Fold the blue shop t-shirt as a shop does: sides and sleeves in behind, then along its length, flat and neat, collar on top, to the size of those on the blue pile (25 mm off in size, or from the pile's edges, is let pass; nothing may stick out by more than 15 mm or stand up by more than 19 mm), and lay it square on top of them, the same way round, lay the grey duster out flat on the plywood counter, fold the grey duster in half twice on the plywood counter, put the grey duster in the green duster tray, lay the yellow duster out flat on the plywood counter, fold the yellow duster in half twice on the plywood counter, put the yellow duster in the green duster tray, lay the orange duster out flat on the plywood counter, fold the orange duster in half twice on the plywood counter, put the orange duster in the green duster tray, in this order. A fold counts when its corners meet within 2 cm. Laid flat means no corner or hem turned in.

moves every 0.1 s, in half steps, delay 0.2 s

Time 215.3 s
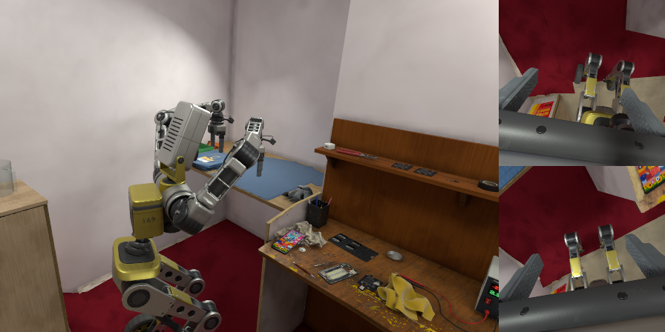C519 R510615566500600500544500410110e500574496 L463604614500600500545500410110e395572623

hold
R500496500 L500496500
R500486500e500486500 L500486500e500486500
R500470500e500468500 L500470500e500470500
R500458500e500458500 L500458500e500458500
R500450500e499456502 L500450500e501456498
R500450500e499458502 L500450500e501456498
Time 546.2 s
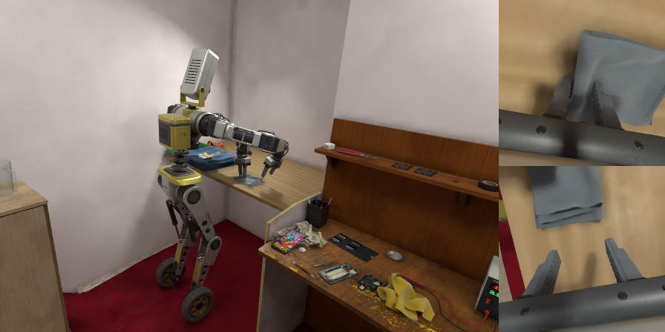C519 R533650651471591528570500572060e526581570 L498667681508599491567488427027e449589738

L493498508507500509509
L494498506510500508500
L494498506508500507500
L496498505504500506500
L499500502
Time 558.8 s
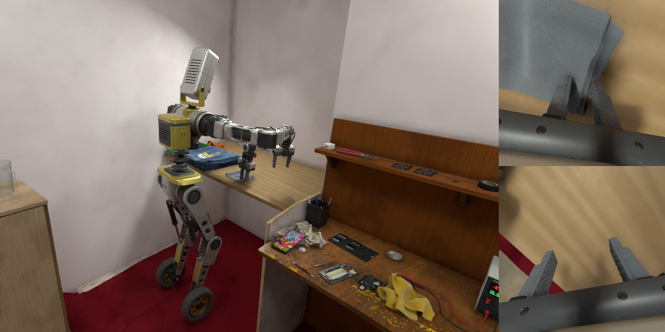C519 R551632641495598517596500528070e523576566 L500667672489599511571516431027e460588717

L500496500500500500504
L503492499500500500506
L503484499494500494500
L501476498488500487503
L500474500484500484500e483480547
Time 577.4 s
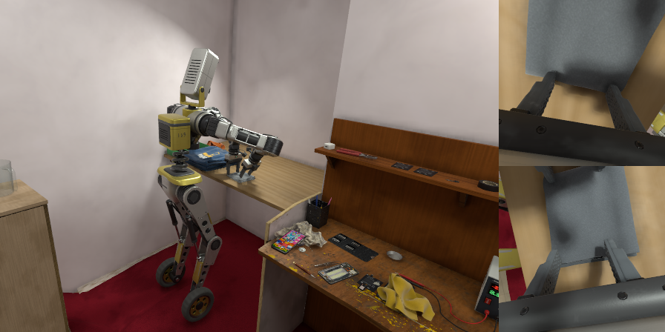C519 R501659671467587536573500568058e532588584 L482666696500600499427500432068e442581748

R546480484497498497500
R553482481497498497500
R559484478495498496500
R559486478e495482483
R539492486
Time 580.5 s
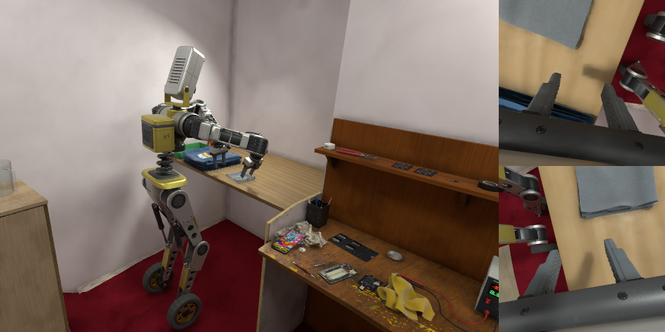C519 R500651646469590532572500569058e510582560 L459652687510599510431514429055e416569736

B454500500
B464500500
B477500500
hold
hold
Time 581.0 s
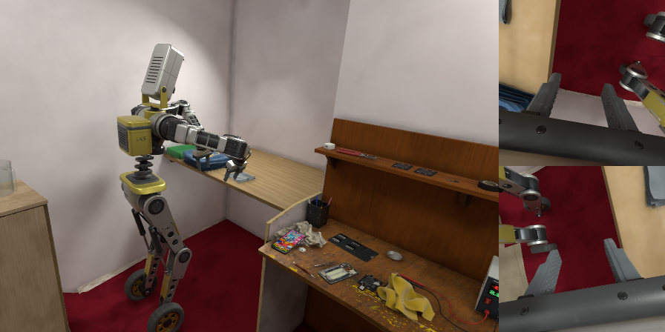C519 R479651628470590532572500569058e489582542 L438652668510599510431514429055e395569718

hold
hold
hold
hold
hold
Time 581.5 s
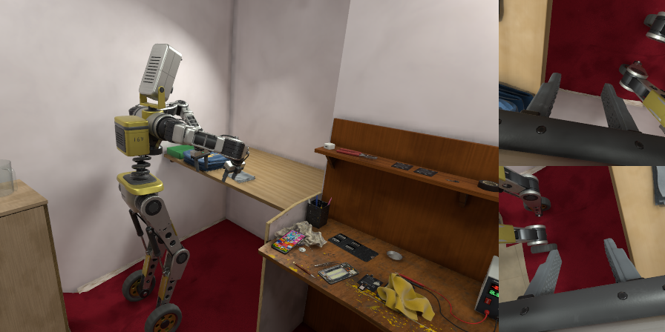C519 R478651627469590532572500569058e487582541 L437652667510599510431514429055e394569717

R521500535 L508502494509500493500
R542502568 L517506489516500484500
R548504581 L521510488519500481500
R544504579 L521510488521500482500
R537504575 L522508486522500480500
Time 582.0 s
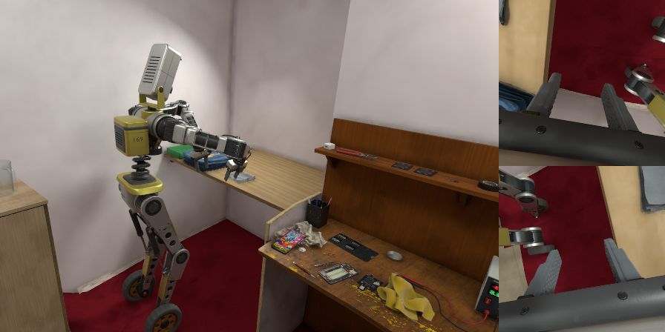C519 R482651634469590532572500569058e490583548 L438653666516598516432522430055e397569715

R533504573499500497492e511502576 L524508487520500480500
R527508573494502494500 L526510488519500481500
R523508574489506488490 L526510488521500482500
R516512576486506485500 L526510488521500482500
R513512577484506484491 L526510488519500481500
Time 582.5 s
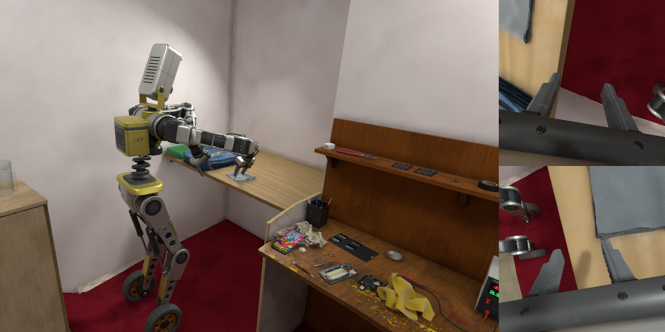C519 R493653655471591530572500569050e494585570 L445655663532588533439547436055e407572704

R508514573484506486500 L528512487520500480500
R506516568484506486490 L531514485522500480497e522548457
R506518555484504484500 L534514482522500480500e516558461
R504518544486504485500 L533514484522500480500e512560460
R504516531 L536514483522502480500e508560458
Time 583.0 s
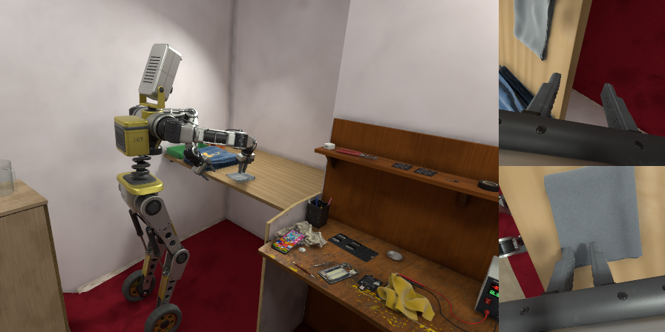C519 R496656675484597517576501565021e490585597 L452658659547573549449568447052e415580692

R505514523 L538514484522502480496e505556457
R502518518500500500500 L535516485520500480500e503552456
R501518515 L532516488520500480500e498554459
R502516511 L530514494522500480500e492552463
R502514507 L526510499522502480500e490546467
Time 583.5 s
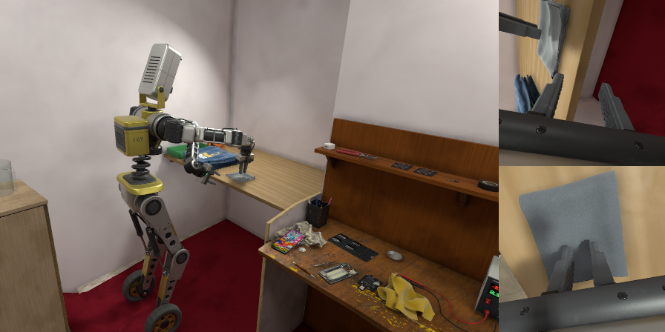C519 R497661683491599511577500564021e484588610 L462663654559551562464586463048e417595680

R501512504 L523508502516502484500e490534480
R502512501 L522508504507500492497e493524489
R500510500 L521506507504500495497e493516495
R500508500 L520506509506502496500e492514497
R500506500 L521506514506500494500e492514497
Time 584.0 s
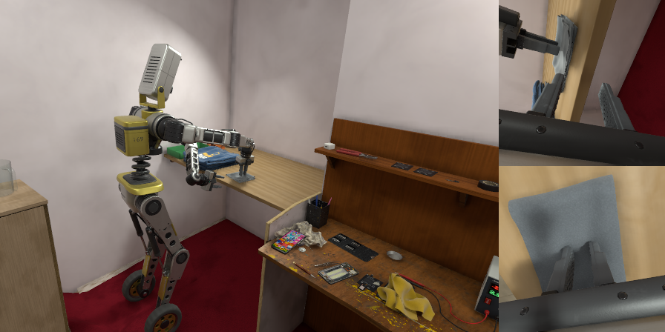C519 R498665685491599511577500564021e482590613 L469665654566532569478595477045e415606673

R500506500 L518506515504500495500e494514500
L510502508
L502500505
L500500500
hold
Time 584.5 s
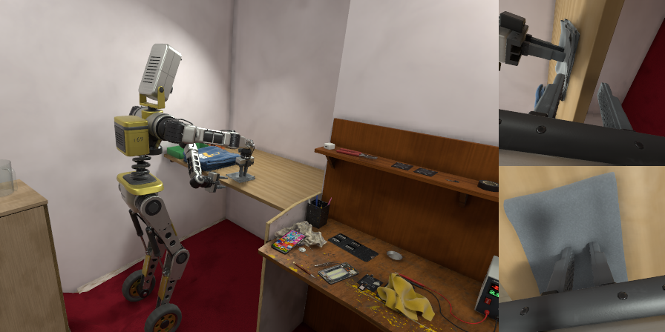C519 R498666685491599511577500564021e481591613 L474667657567526569482596481045e413610672

hold
hold
R497500497
R495500496
R494500492
R489500488500498500500
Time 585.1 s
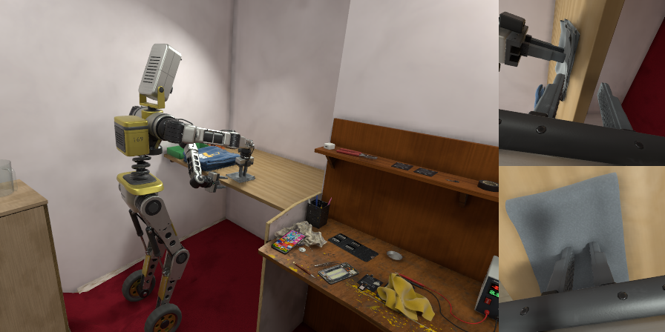C519 R497666685491599511577500564021e482591613 L474667657567527569482596481045e413610672

R486500485500496500500
R484500484
R489500488500498500500
hold
hold
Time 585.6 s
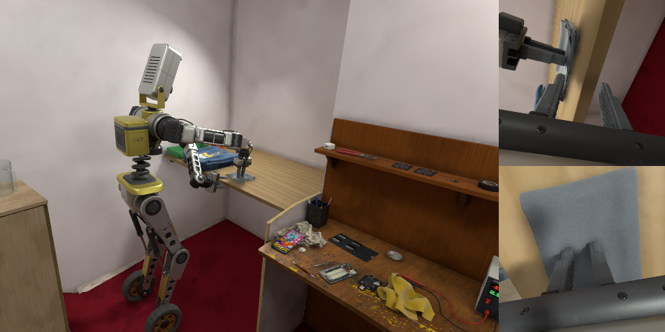C519 R494666681491599511576500565021e485590608 L474667657567527569482596481045e413610672

hold
R502500505500500500490
R506500506
hold
R502502501
hold
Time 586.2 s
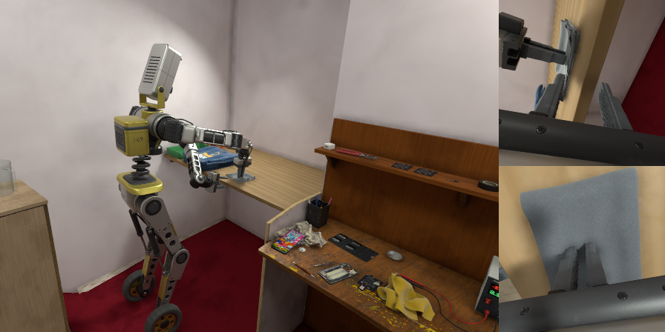C519 R494666682491599511575500566011e484590609 L474667657567527569482596481045e413610672

R499502502
R500504500
R500504500
hold
hold
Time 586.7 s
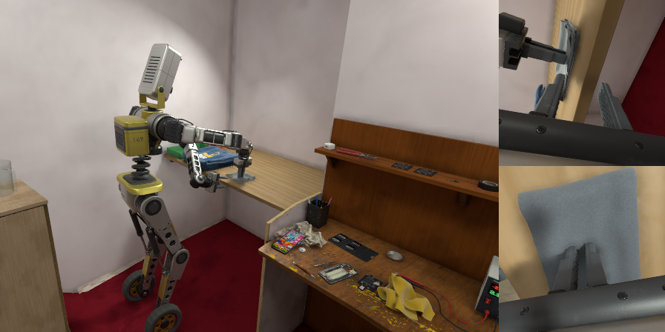C519 R495667682491599511575500566011e484591609 L474667657567526569482596481045e413610672

hold
R499504497
R495504496
R493504491
R489504488498498499500e506492494
R486504485498496499500
R484504484500496500500
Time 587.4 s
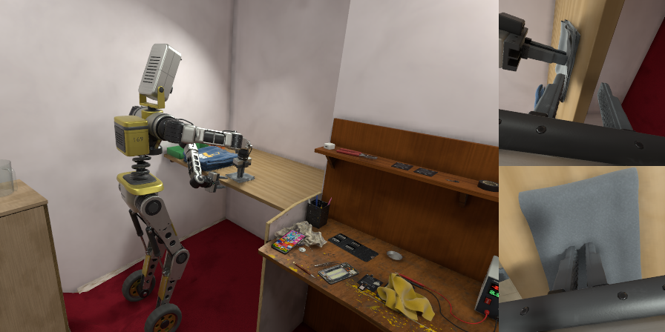C519 R493667681491599511575500566011e485590607 L474667657567526569482596481045e413610672

R489502488
hold
R499504497
hold
hold
R498504495
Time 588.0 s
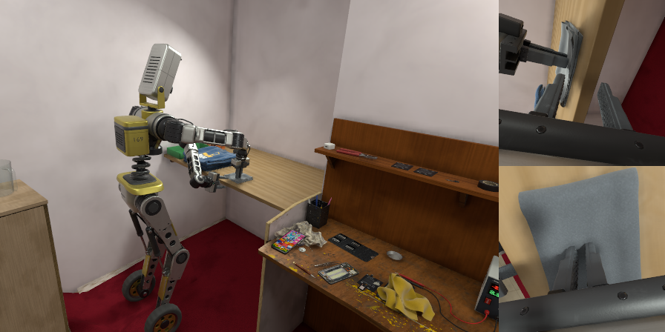C519 R491667678491599511574499567011e487589605 L474667657567527569482596481045e413610672

R494504492
R491504488499498502500
R486504485499496502500
R481504481500494500500
R478504477498494499500
R476504472
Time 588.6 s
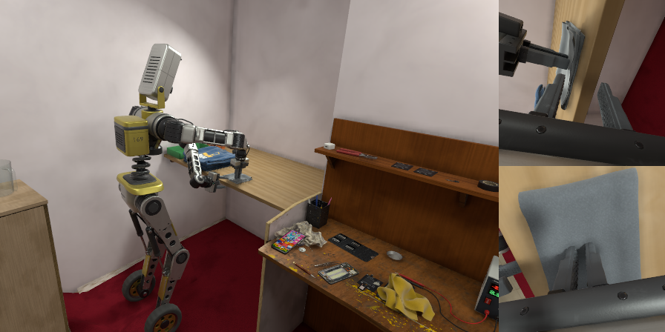C519 R489667676490599511573500569011e488589603 L474667657567527569482596481045e413610672

R474502472499496502500
R476502472499494502500
R477504475500494500500
R478504477500494500500e507490487
R481502481e505490491
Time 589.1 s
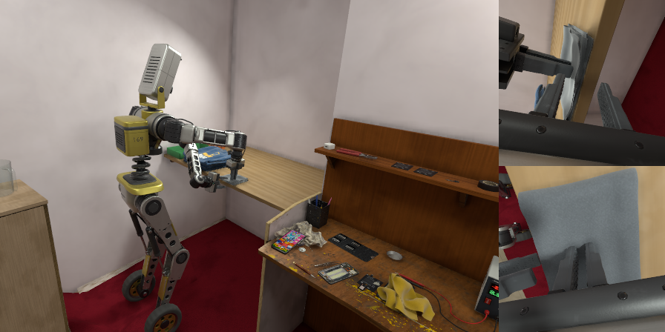C519 R483667670490599510569500572011e490588597 L474667657567526569482596481045e413610672

R486504485499498502500e503498491
R489504488e502502494
Re501502498
hold
hold
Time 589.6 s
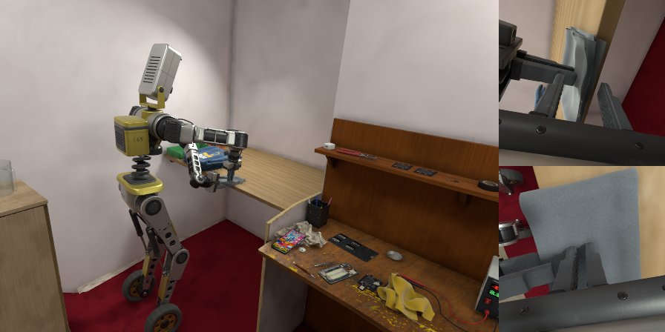C519 R479667666490599510567500574011e491586594 L474667657567526569482596481045e413610672

hold
hold
L500500500502500501490
hold
Le495510502
hold
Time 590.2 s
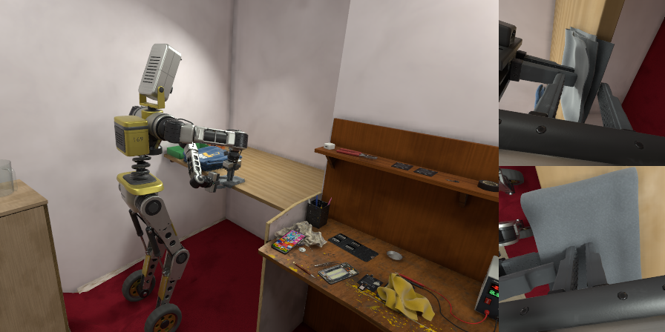C519 R479667666489599510567500574011e491586593 L474667657567526569481597482035e413610672

hold
hold
L502500501501500498488
hold
Le494508504
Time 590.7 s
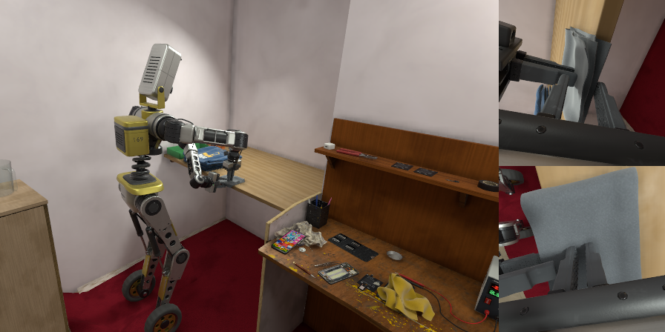C519 R479667666489599510567500574011e491586593 L474667657567526570482597482035e412611672

hold
hold
hold
L500502500500500500489
hold
Le492508506
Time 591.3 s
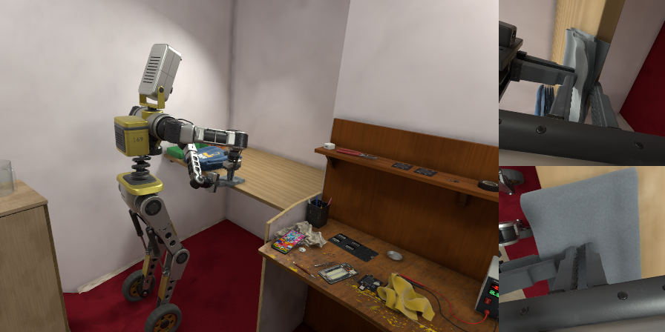C519 R479667666489599510567500574011e491586593 L474667657567525570482597482023e412612673

hold
hold
hold
L500500500500500500488
hold
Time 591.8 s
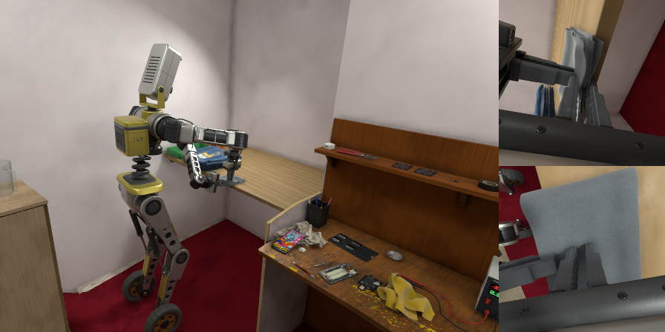C519 R479667666489599510567500574011e491586593 L474667657567526570482597482012e411613673

Le494508504
hold
hold
hold
R503494499
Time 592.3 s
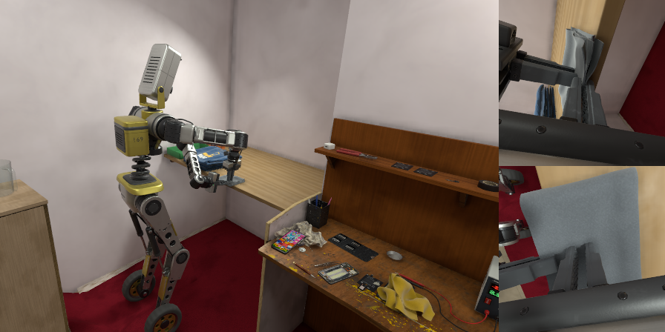C519 R479667666489599510567500574011e491586593 L474667657567525570482597482004e410614674

R507484498
R514476496
R518472491
R528470480
R541466468 L500500500497500501500
R558462450 L500494500496500505500
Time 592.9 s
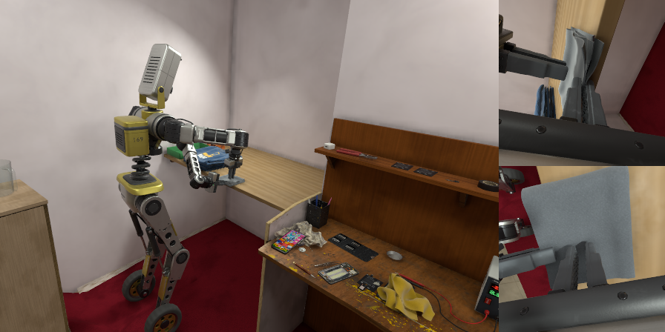C519 R481662664489599509567500574011e492584591 L474667657567525570482597482004e410614674

R568462439 L500486500494500506500e496496518
R568462439 L501474503492500506500e493498527
R560464445500500500504 L501464503492500506500e492496529
R547468451500504500500 L502458505493500508500e498488529
R535468455503508503506 L502456507493500508500e503480527
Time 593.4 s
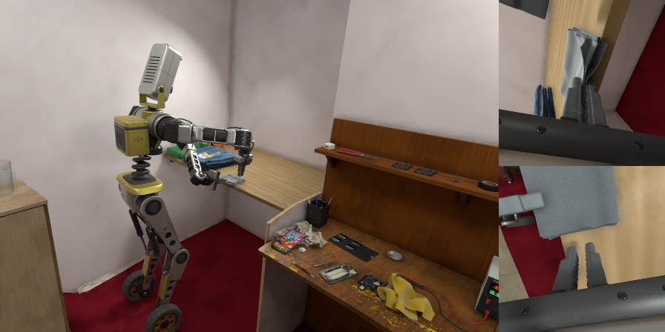C519 R496652651489599510567500574011e495579576 L474664657566531568478595477004e409614677

R524470451504510506500 L503456510490500509500
R515470446505512504503 L504454512488498511500
R504472442505512504500 L504448514487498512500
R496474439504510506504 L504444518487500512500
R489474437502510505500e480488429 L505444523487500512500e498480523
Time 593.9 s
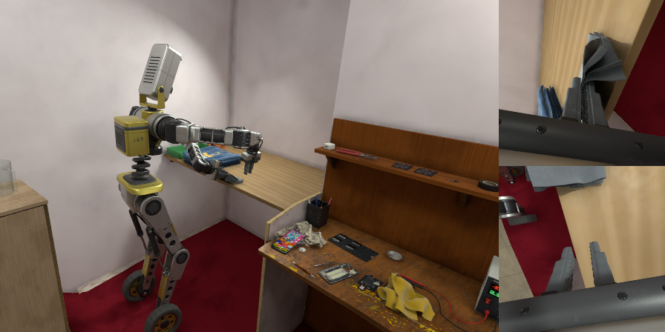C519 R505643637488598514572499569022e494576561 L475652659563543565470590469004e409608686

R480474436503512503504e475488426 L503444527487500512500e496462537
R470476434505512504500e468496423 L503444529487500512500
R466480439504510506500e465500430 L502444530487500512500
R479488463 L498446535487500512500
L493448544488500511500
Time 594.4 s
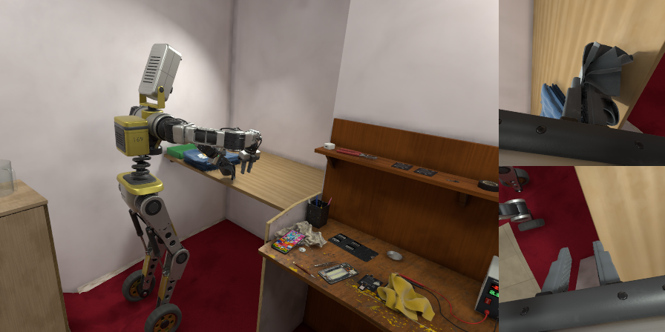C519 R501636620486597520579499561030e487574541 L476636666557558559460582459004e408599696

R500500500 L488452553488500511500
L483452560488500511500
L477452564490498511500
L477454564490498509500
L485472541494500506500
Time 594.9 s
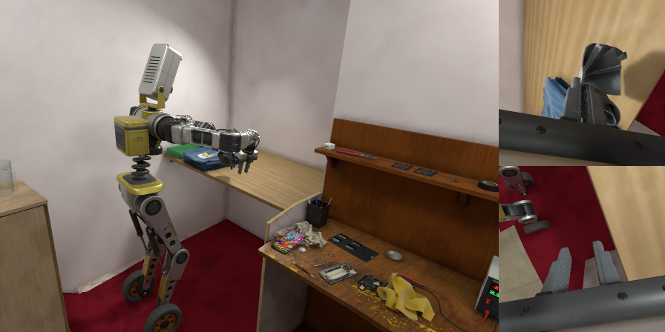C519 R498635615485597521581500559030e485574535 L473622678550570551451572450004e402591707

hold
hold
hold
L499500502
hold
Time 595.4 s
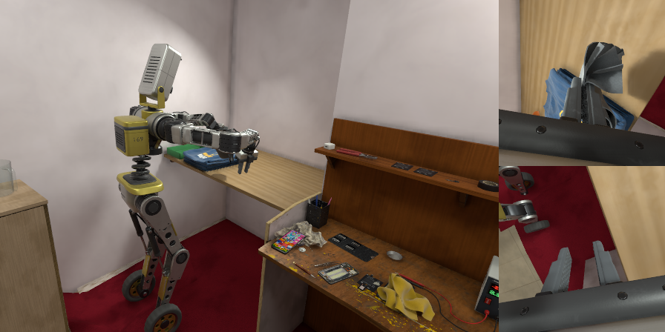C519 R498635615485597521581500559030e485574535 L470616687547574548448567447004e397588713

L500500500
hold
hold
hold
hold
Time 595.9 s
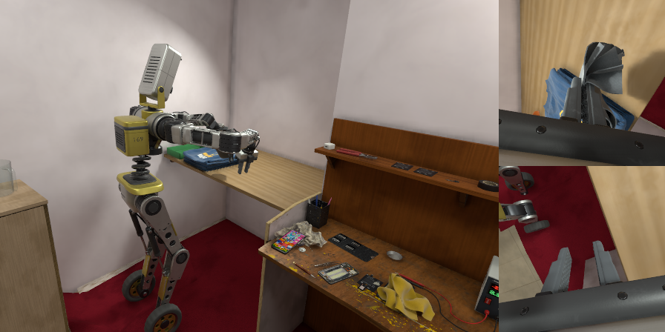C519 R498635615485597521581500559030e485574535 L470616687547574548448567447004e397588713

hold
hold
hold
hold
hold
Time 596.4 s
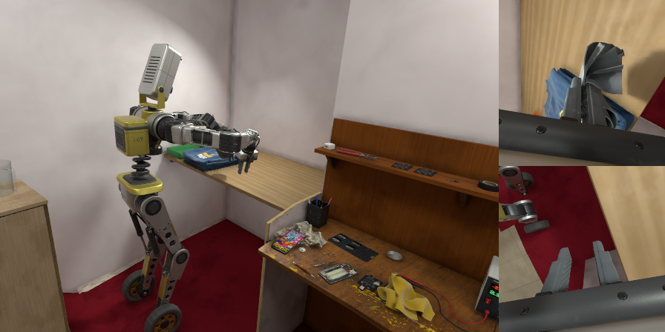C519 R498635615485597521581500559030e485574535 L470616687547574548448567447004e397588713

hold
hold
hold
hold
hold
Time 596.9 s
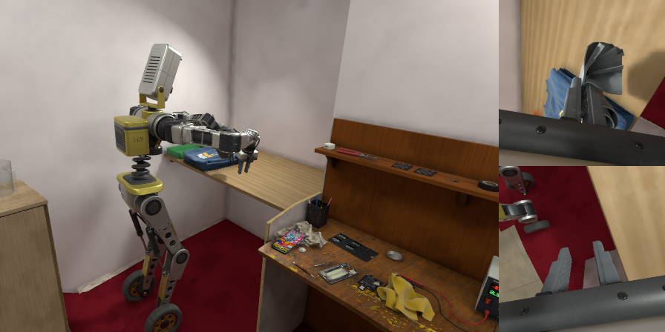C519 R498635615485597521581500559030e485574535 L470616687547574548448567447004e397588713

hold
hold
hold
hold
hold
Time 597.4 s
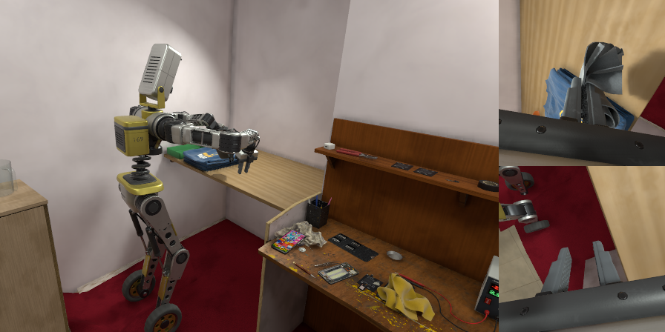C519 R498635615485597521581500559030e485574535 L470616687547574548448567447004e397588713

hold
hold
L498498512490500509500
L493494525481500517500
L491492533478500520500
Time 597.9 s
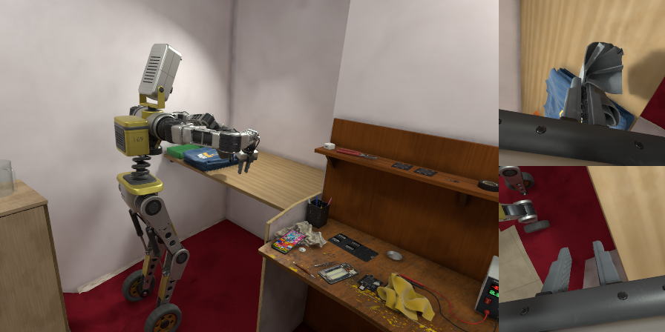C519 R498635615485597521581500559030e485574535 L470616687547574548448567447004e397588713

L488494534478500520500
L487494536478500520500
L486494540478500520500
L483496541477500522500
L483498541477500522500e487476512
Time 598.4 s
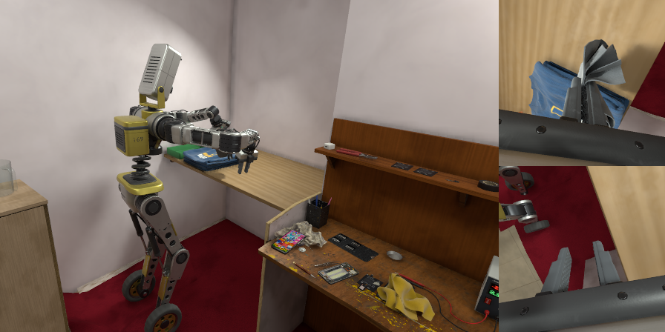C519 R498635615485597521581500559030e485574535 L468614695532589533438546436004e393586717

L482498545478500520500e486466514
L480496546481500519500
L479498548486500514500
L478500550493498508500
L473500552494498506500
